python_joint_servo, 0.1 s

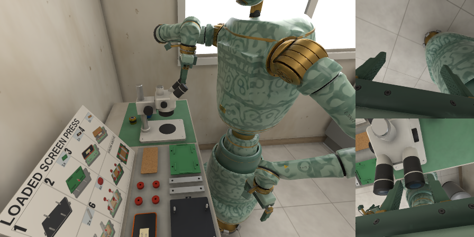R joints 98 27 -77 136 139 -131 -14, 329 -89 1033, 16 -3 -99, -19 -98 0, 50. L joints -36 45 -15 116 40 -70 53, 137 337 624, 0 0 -100, 0 -100 0, 110. Torso joints 303. Base. Camera 536 637 1340, -20 -80 -57, -97 25 -2
right.servo_j([1.714, 0.477, -1.335, 2.377, 2.423, -2.282, -0.237])
right.gripper.move(0.050)
left.servo_j([-0.626, 0.788, -0.262, 2.022, 0.701, -1.221, 0.919])
left.gripper.move(0.110)
torso.move(0.303)
base.move(0.000, 0.000, 0.000)

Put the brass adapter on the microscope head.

right.servo_j([1.804, 0.486, -1.307, 2.349, 2.517, -2.272, -0.262])
left.servo_j([-0.626, 0.788, -0.262, 2.023, 0.701, -1.222, 0.919])
